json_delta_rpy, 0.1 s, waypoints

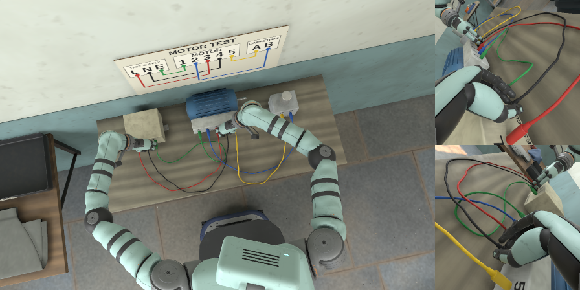R 535 -34 65, 0 0 -100, 1 100 0, 11, tips 15 28 104, 19 51 105, 4 52 104. L 536 290 65, 1 0 -100, 0 100 0, 13, tips 16 -27 104, 18 -53 106, 4 -52 105. Base. Camera 196 33 1485, 21 -1 -98, -20 -98 -3

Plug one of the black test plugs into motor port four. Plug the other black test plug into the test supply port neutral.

{"right": {"position": {"x": -3.9, "y": 0.8, "z": 0.0}, "rotation": {"roll": 0.0, "pitch": 0.0, "yaw": 0.2}, "thumb": {"thumb_x": 0.0, "thumb_y": -0.4, "thumb_z": 0.0}, "index": {"index_x": -0.2, "index_y": -0.9, "index_z": -0.1}, "middle": {"middle_x": 0.0, "middle_y": -0.6, "middle_z": 0.0}}, "left": {"position": {"x": -4.3, "y": -1.2, "z": 0.0}, "rotation": {"roll": -0.2, "pitch": 0.1, "yaw": 0.2}, "grip": 0.18, "thumb": {"thumb_x": -1.5, "thumb_y": 0.8, "thumb_z": 0.0}, "index": {"index_x": 0.0, "index_y": 0.2, "index_z": 0.0}, "middle": {"middle_x": 0.0, "middle_y": -0.7, "middle_z": 0.0}}, "base": {"forward": -0.2, "left": -0.1, "turn_left": 0.0}}
